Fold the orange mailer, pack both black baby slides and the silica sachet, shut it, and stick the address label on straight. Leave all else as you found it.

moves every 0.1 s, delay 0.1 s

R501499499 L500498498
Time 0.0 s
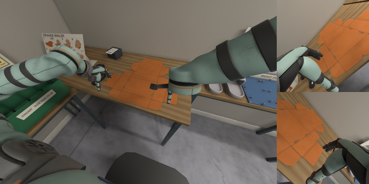C550 R532584318500600500534500594081t513490603i518589604m503590605e567488262 L452579336500600500466500406080t513510603i518411604m503411605e377546284

R501495498 L500495498e499487497
R500487498501500500500e506495500 L500488498501500500500e500461493
R500479498e508490500 L501479497e502445490
R501474497e507486498 L500473496e503447491
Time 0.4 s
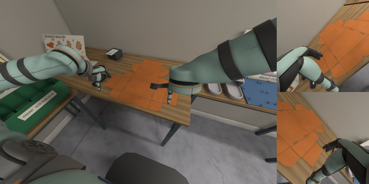C549 R533583319500600501534499594081t513490603i518589604m503590605e568490262 L453579337500600500466500406080t513510603i518411604m503411605e377541283

R501474497e507485497 L499472498e501465495
R500477499e505486499 L500476499e500483500
R500481501e503487500 L500481500e499491503
R500483500e503487500 L500482500e500491503
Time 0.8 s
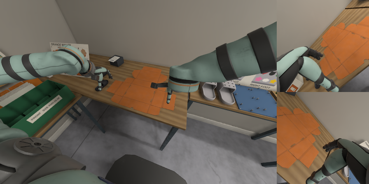C547 R534583324500600501534499594081t513490603i518589604m503590605e573494266 L454579342500600501466501406080t513510603i518411604m503411605e379534287

R501484499e504489501 L501483500e500489503
R502489499e504493503 L502488499500500500500e501490503
Re503499504 L501496498e501495502
L501499499e500500501
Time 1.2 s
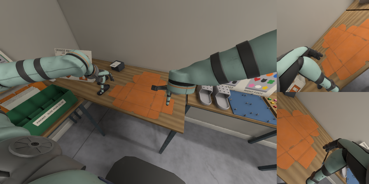C545 R536587328500600501534499594081t513490603i518589604m503590605e576498270 L456582346500600500466500406080t513510603i518411604m503411605e381538291

hold
hold
R501498499500500500500
R501498498 B501502500
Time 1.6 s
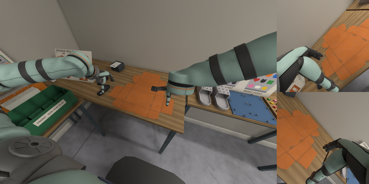C546 R536587328500600500534500594081t513490603i518589604m503590605e576498270 L456583346500600500466500406080t513510603i518411604m503411605e381537291

B505508499
B512517498
B519527497
L496502505 B524536496
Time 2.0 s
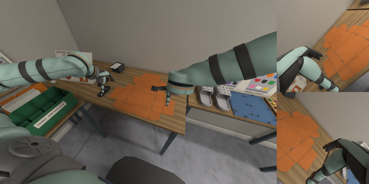C545 R536587329500600501534499594081t513490603i518589604m503590605e575498272 L456582347500600501466501406080t513510603i518411604m503411605e380538292

B529543495
B533548494
B534550494
B535551494
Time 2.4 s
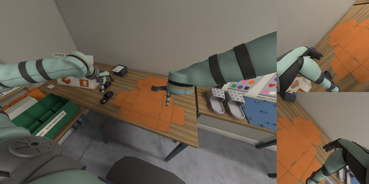C545 R536587328500600500534500594081t513490603i518589604m503590605e578498268 L456583346500600500466500406080t513510603i518411604m503411605e383538288

B534549494
B531545494
B527540495
B522533496
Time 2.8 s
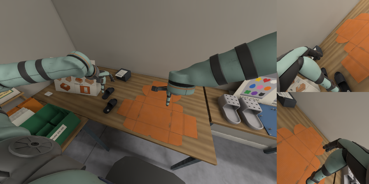C546 R536587328500600500534500594081t513490603i518589604m503590605e578498267 L456583346500600500466500406080t513510603i518411604m503411605e383537287

B516524497
B509514499
hold
hold
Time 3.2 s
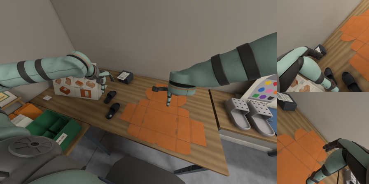C546 R537587327500600500534500594081t513490603i518589604m503590605e578497268 L457583345500600500466500406080t513510603i518411604m503411605e382537289

hold
hold
hold
hold
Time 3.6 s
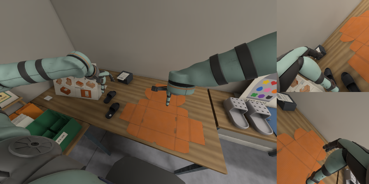C545 R536587328500600501534500594081t513490603i518589604m503590605e576498271 L456582346500600500466500406080t513510603i518411604m503411605e380537292

hold
hold
hold
hold
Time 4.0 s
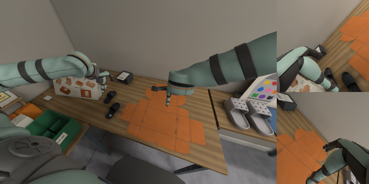C546 R536587328500600500534500594081t513490603i518589604m503590605e576498270 L456583346500600500466500406080t513510603i518411604m503411605e381537291

hold
Ri499500500m500489500
Ri497500500m500467492
Ri496500500m501452473
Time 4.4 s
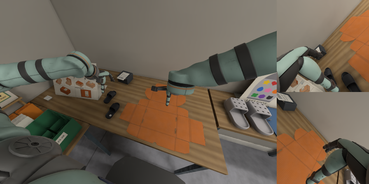C545 R536587328500600500534500594081t513490603i517589604m503583605e576498270 L456583346500600500466500406080t513510603i518411604m503411605e381537291

Ri496500500m502461461
Rm502480466
hold
hold
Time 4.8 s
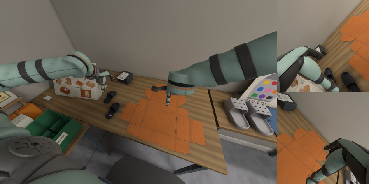C545 R536587328500600500534500594061t513490603i513588604m505537566e576498270 L456583346500600500466500406080t513510603i518411604m503411605e381537291

hold
hold
R498501497499501502500
R494504493497502506500e502504502
R488507490494504511500e504506503
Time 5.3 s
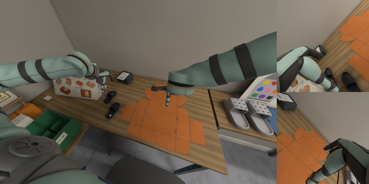C545 R535588328499600500534501594060t513490603i513588604m505537563e576498270 L456583346500600500466500406080t513510603i518411604m503411605e381537291

R482510486491507517500e506509505
R476511483488509522500e508511506
R469509481486512527500e510515507
R463506481483517531500e512519508
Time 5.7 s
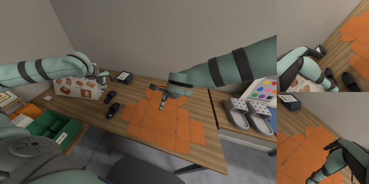C545 R527592322474596488541522589060t513490603i513588604m505537563e579502272 L456583346500600500466500406080t513510603i518411604m503411605e381537291

R459500482480520534500e513521508
R456491485478524538500e516523507
R456482490475528541500e517526507
R459474498472532543500e518530507
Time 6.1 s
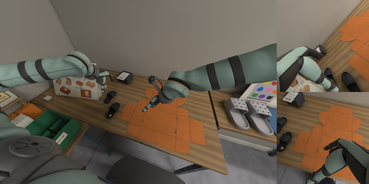C545 R506592315426565480542566562060t513489603i513588604m505537563e584510275 L456583346500600500466500406080t513510603i518411604m503411605e381537291

R465467508469535544500e519533506
R476463519466538544500e520535504
R489463530463541544500e520537503
R504467539461542544500e519538501
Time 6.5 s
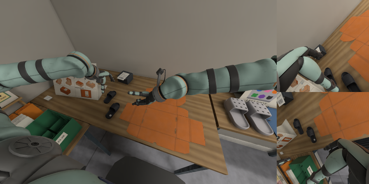C545 R490577320401502514503600507060t513489603i513588604m505537563e590522278 L456583346500600500466500406080t513510603i518411604m503411605e381537291

R519476545459543543500
R532488547457544541500
R543502544455543539500e516538495
R550517537454542536500e515538493
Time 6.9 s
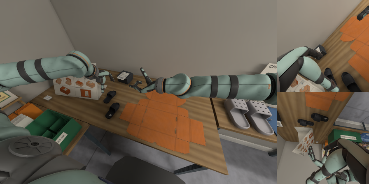C546 R498565341443479579435570471060t513489603i513587604m505537563e598536277 L456582346500600500466500406080t513510603i518411604m503411605e381537290

R552530527454540534500e514536491
R551538515455538531500e513534490
R547544503456535528500e511531489
R541546493457532525500e509529489
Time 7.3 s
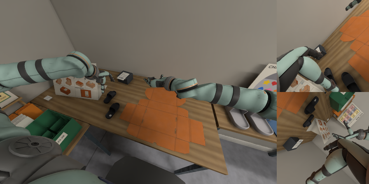C545 R522580355499530595401510496060t513489603i513588604m505537563e604551273 L456583346500600500466500406080t513510603i518411604m503411605e381537291

R536546485459530523500e508527488
R531546479461528520500e507526488
R526540476464524516500e505523489
R520534474468520514500e504520489
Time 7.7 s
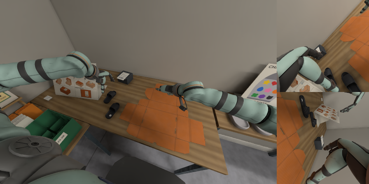C545 R538603348515583553411487544060t513489603i513588604m505537563e608564268 L456583346500600500466500406080t513510603i518411604m503411605e381537291

R515527475473517512500e503516490
R510520477478513509500e502513492
R507514481483509507500e501510495
R505508487488506505500e501507497
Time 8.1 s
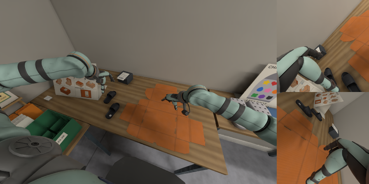C545 R545617336506599511428497570060t513489603i513588604m505537563e610572263 L456583346500600500466500406080t513510603i518411604m503411605e381537291

R502503493493503502500e500504499
R501500497
hold
hold
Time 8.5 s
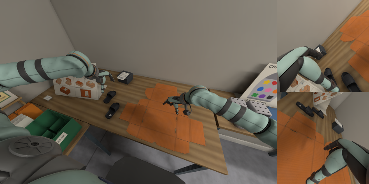C546 R546619332501600498433502574060t513489603i513588604m505537563e610573262 L456582346500600500466500406080t513510603i518411604m503411605e381537291

hold
hold
R500498498
R500497498
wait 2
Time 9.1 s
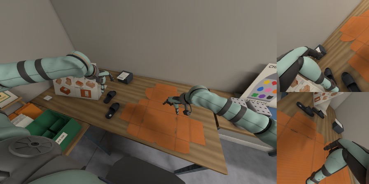C546 R546619332502600498433502574060t513489603i513588604m505537563e611573262 L456582346500600500466500406080t513510603i518411604m503411605e381537291

hold
Lm500501500
Li498500500m500516499
Li497500500m500537488
Li496500500m501547468
Li497500500m502536463
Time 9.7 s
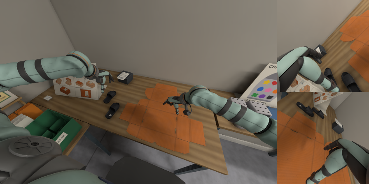C546 R546619332502600498433502574060t513489603i513588604m505537563e611573262 L456582346500600500466500406073t513510603i516411604m503438599e381537291

Lm501516473
Li499500500m501504488
Lm500501494
Ri500499500 Lm500500496
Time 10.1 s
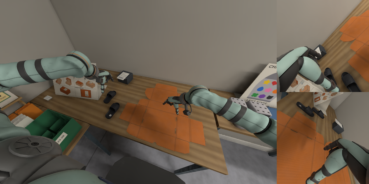C546 R546619332502600498433502574060t513489603i513588604m505537563e611573262 L456582346500600500466500406061t513510603i513411604m505463566e381537291

R501503498t500506501i500494501 L507506503500505500500t500494501i500506501m500500497
R501509498t500509499i500489494 L518517510501513499500t500491500i500511498
R500514499t500512495i500490491 L524523514502517498500t500488495i500511494
R500515500t500513488i500493488 L526525515502518498500t500487488i500512487
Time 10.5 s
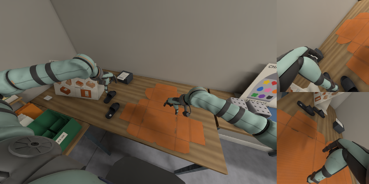C545 R546622332502600498432502574047t513497604i513576605m505537563e610574261 L461588350501600501454501411049t513503604i513421604m505463563e382544295

R501514499t500511488i500493490 L526525515502519498500t500489487i500511489
R501514498t500511491i500490494 L526524514502519498500t500489491i500510493
R500514498t500505499i500498500 L526524514502519498500t500496498i500499500
R500514498501500501500t500509499i501493498m500500498 L526524514502519498500t500494499i501506498m500500498
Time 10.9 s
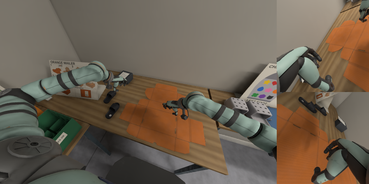C546 R546629332502600498433502574027t513512591i513566592m505537563e609578260 L472599356504600501431504428027t513489591i513434592m505463563e388560302

R501514498t500501499i500497499m499500500 L526524515503519498500t500497499i500504499m500501500
R500513499t500503498i500500498 L526525515503519498500t500494498i500504498m500500499
R500513499t500500499i500497499m500500501 L525525515502518498500t501484495i501510496m500500498
R500511499500500500500t501508498i502489497m500500498 L525525515502518498500t500499500i500501500m500500501
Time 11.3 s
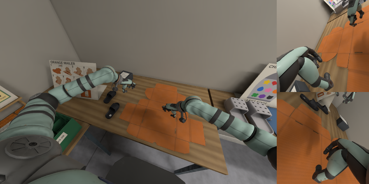C546 R546636332501600499432501574022t513516591i513564591m505537562e608582259 L484611364508600502413508451020t513483590i514438591m505464562e399573309

R500510498t501500500i500499500m501500500 L526527515502519498500t501497499i501507499m500500499
R501510498t500503499i500498499m500500499 L526530515502518498500t500507502i499496503m500500502
R501510499t500497500i499505501m500500501 L523534512502515498500i499496501
R500509499 L518538508502511499500i499495501
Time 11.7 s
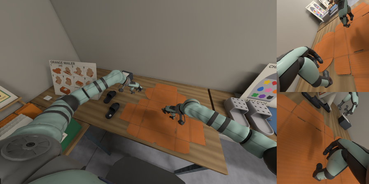C546 R546641331501600499432501574017t514519590i514559590m505537562e606585258 L495625371511599501403511477015t514481590i514441591m505464562e414583314

R500509499t500498501 L512541503502506499500
R500510498 L506542499
R499507498 L502531498
R500502499 L501512498501500501500
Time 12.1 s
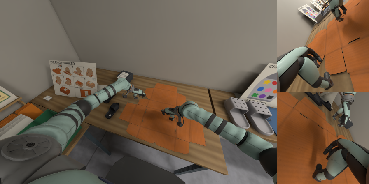C546 R546646331501600499432501574020t513517591i514562591m505537562e605588258 L500643372513599501402513485020t513483591i514438591m505464563e426592313

hold
hold
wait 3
L500497499
L500496498
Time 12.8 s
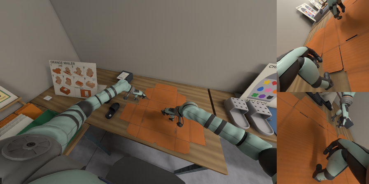C546 R546647331501600499432501574020t513517591i514562591m505537562e604588258 L500645372512599502402512485020t513483591i514438591m505464563e428593313

hold
hold
hold
R500500499
R500502499
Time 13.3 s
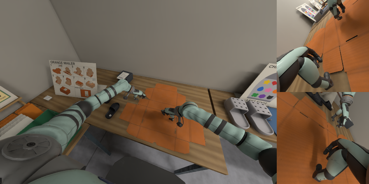C546 R546647331501600499432501574020t513517591i514562591m505537562e604588258 L500644372512599502402512485020t513483591i514438591m505464563e427593313

R500503499
R500503499
R500503498
R500504498
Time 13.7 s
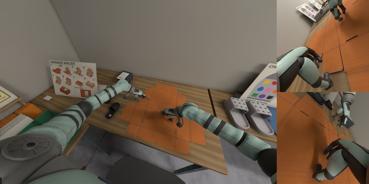C546 R546648332501600499432501574020t513517591i514562591m505537562e604589258 L500644372512599502402512485020t513483591i514438591m505464563e427593313

R500504499
R500504499
R500498499i500501501
R500498499
